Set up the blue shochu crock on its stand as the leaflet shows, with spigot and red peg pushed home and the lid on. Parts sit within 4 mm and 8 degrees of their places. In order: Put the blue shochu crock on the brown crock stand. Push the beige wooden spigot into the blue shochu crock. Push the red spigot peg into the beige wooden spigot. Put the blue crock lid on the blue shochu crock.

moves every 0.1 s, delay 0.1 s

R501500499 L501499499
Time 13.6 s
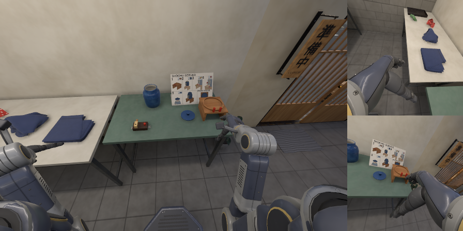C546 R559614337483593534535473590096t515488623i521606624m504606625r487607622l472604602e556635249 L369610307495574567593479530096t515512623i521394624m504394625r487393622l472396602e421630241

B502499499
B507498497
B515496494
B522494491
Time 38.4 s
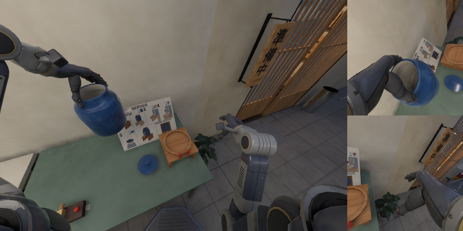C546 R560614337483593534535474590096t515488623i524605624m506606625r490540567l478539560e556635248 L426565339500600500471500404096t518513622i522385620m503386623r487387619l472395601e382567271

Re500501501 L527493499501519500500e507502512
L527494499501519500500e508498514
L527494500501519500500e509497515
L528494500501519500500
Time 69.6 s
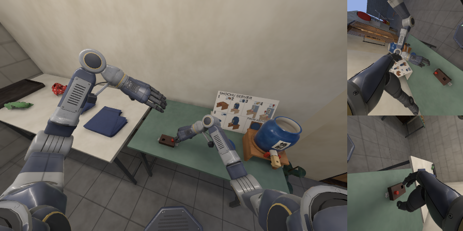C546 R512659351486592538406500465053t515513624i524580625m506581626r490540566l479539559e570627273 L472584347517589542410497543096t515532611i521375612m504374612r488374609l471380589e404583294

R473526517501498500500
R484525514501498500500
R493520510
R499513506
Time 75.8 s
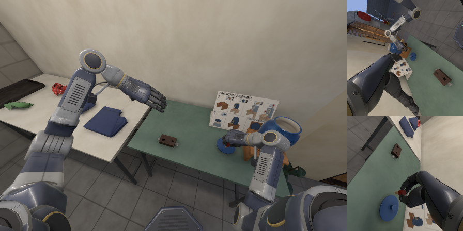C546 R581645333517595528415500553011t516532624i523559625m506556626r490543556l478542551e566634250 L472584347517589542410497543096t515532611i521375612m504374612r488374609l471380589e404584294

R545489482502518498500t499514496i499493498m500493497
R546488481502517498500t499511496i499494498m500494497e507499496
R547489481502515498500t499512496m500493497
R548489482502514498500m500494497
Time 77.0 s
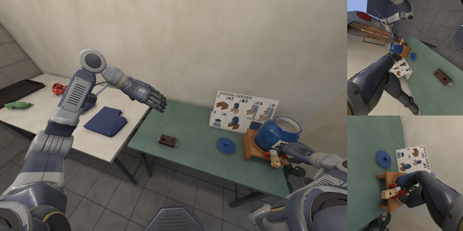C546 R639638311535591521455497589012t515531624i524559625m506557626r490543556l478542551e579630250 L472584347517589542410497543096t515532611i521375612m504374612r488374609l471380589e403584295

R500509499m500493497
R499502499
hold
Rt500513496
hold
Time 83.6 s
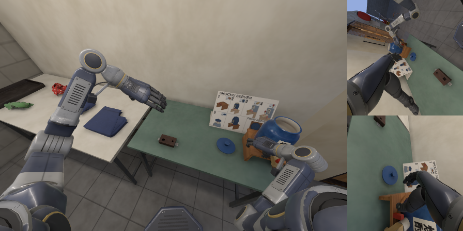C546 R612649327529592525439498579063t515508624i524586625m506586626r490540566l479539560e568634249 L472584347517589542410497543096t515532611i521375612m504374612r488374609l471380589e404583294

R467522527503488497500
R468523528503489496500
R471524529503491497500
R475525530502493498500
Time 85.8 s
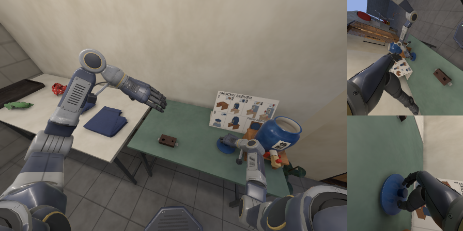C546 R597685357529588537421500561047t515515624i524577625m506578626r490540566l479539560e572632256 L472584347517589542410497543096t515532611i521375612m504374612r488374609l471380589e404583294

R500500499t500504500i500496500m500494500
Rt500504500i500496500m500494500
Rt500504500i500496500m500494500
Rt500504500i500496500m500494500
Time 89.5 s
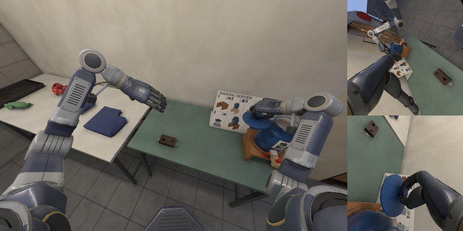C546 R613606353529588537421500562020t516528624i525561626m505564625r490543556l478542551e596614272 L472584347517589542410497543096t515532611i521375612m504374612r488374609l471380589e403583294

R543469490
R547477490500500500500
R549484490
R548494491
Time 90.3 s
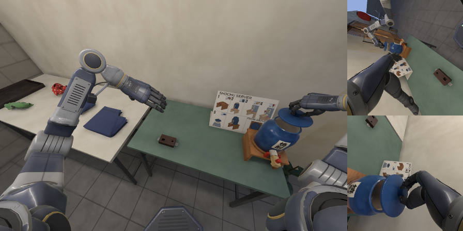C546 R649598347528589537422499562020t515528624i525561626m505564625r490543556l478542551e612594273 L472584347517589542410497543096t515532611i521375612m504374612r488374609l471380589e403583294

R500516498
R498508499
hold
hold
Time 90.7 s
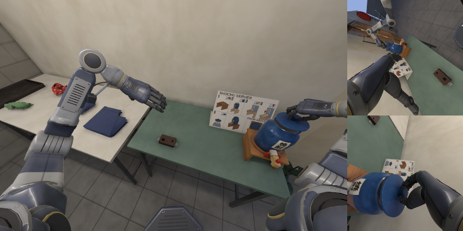C546 R651604346528588537422499562020t515528624i525561626m505564625r490543556l478542551e611597271 L472584347517589542410497543096t515532611i521375612m504374612r488374609l471380589e403583294

hold
Rt502529489i496481492m500484492
hold
hold
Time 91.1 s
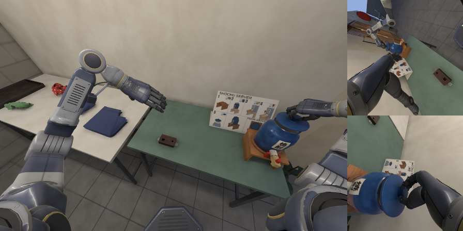C546 R651604347528588537422499562020t515528624i525561626m505564625r490543556l478542551e611597271 L472584347517589542410497543096t515532611i521375612m504374612r488374609l471380589e403583294

hold
R498497498
hold
R498497497
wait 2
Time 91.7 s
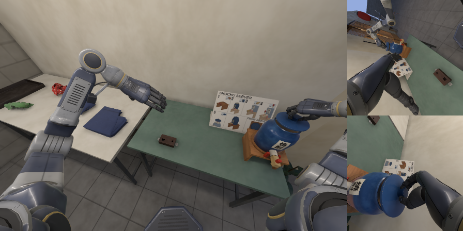C546 R651604346528588537422499562020t515528624i525560626m506564625r490543556l478542551e611597271 L472584347517589542410497543096t515532611i521375612m504374612r488374609l471380589e403583294

hold
R498499499501500501500
R498501498502500503500
R498502497502500504500
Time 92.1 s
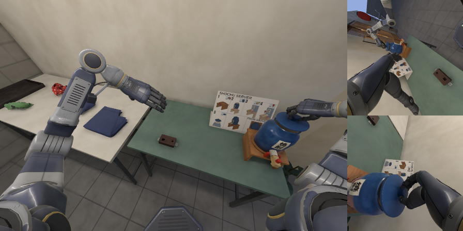C546 R650604346527588538422498562020t515528624i525560626m506564625r490543556l478542551e611598271 L472584347517589542410497543096t515532611i521375612m504374612r488374609l471380589e403583294

R499502497502501504500
R499503498501500503500
R498504498501500502500
R498505498
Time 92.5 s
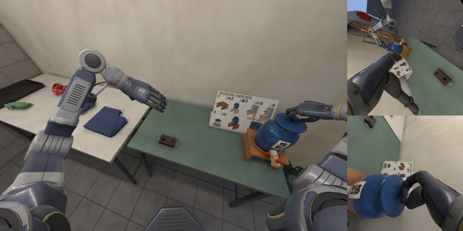C546 R650607346522589540422492562020t515528624i525560626m506564625r490543556l478542551e611599271 L472584347517589542410497543096t515532611i521375612m504374612r488374609l471380589e403583294

R498505498
R499505499
R499504499
Re501500497
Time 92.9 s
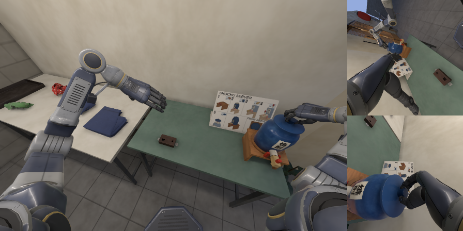C546 R650610346522589540422491562020t515528624i525560626m506564625r490543556l478542551e610600270 L472584347517589542410497543096t515532611i521375612m504374612r488374609l471380589e403583294

R498499498
Rt504530489i496481492
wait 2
R499499499t502516496i497490497m500492497
Rt499500500i499500500m500500501
Rt500499500i500502500m500502500
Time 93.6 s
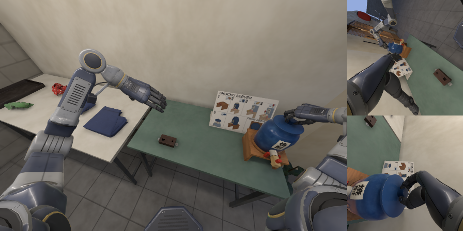C546 R650610346522589540422491562020t515527624i525560626m506564625r490543556l478542551e610601269 L472584347517589542410497543096t515532611i521375612m504374612r488374609l471380589e403584294

Rt500498500i500503500m500503500
Rt500497499i500503499m500503499
Rt500493499i500511499m500507499r500499502l500499501
Rt500488500i500516500m500512500r500497504l501497503
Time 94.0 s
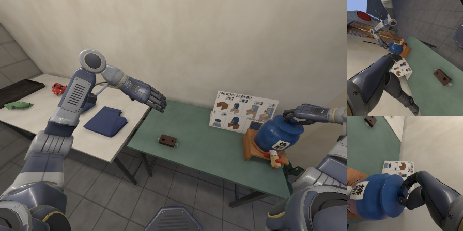C546 R650610346522589540422491562027t515524624i525564626m506568625r490543556l478542551e610601269 L472584347517589542410497543096t515532611i521375612m504374612r488374609l471380589e403584294

Rt500492500i499513500m500509500r500499505l500499504
Rr500499503l500499503
Rm501501500r500501504l501499505
hold
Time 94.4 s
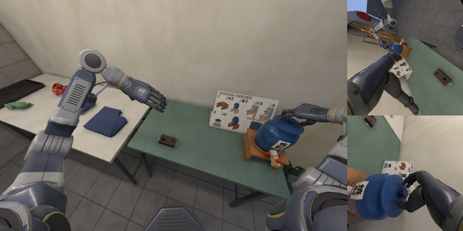C546 R650610346522589540422491562048t515515624i524578626m506578625r490541561l478540555e610600269 L472584347517589542410497543096t515532611i521375612m504374612r488374609l471380589e403583294

Rr500501503l501499504
R497494496r500500502
R495485492
R494474489r500499501
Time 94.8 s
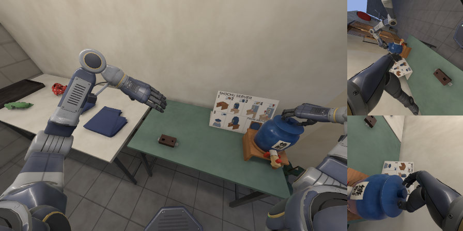C546 R650609345522589540422491562049t514515624i524579625m507578625r490542564l479539559e610601269 L472584347517589542410497543096t515532611i521375612m504374612r488374609l471380589e403583294

R493464488r500499501
R494455492
R497449498r500499501
R500446503
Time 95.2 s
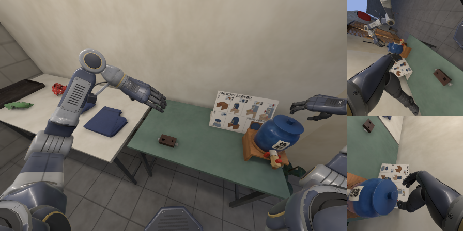C546 R648592342522589540422491562049t515515624i524579625m507578625r490541565l479539559e613596270 L472584347517589542410497543096t515532611i521375612m504374612r488374609l471380589e403584295

R501448503
R500456501
R500468499
R500481498
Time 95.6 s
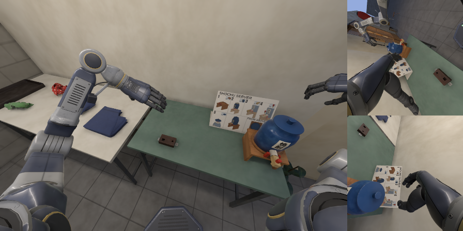C546 R649572343522589540422491562049t514515624i524579625m507578625r490540566l479539560e618580274 L472584347517589542410497543096t515532611i521375612m504374612r488374609l471380589e403583294

R499492498
hold
hold
hold
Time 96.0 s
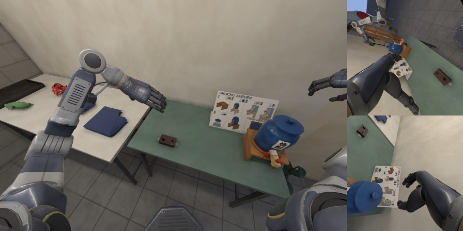C546 R649569343522589540422491562049t515515624i524579625m507578625r490540566l479539560e619577275 L472584347517589542410497543096t515532611i521375612m504374612r488374609l471380589e403583294

hold
hold
hold
hold
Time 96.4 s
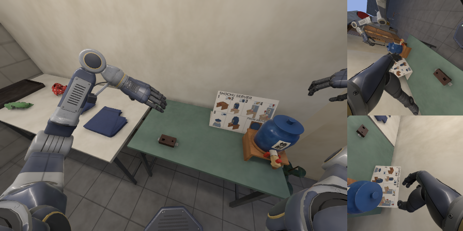C546 R649569343522589540422491562049t515515624i524579625m507578625r490540566l479539560e619577275 L472584347517589542410497543096t515532611i521375612m504374612r488374609l471380589e403583294

hold
hold
hold
hold
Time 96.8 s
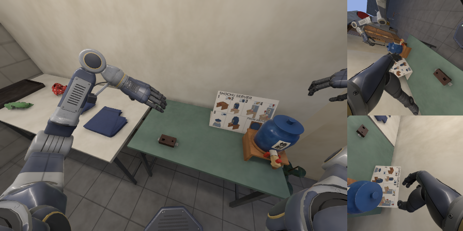C546 R649569343522589540422491562049t515515624i524579625m507578625r490540566l479539560e619577275 L472584347517589542410497543096t515532611i521375612m504374612r488374609l471380589e403583294

done
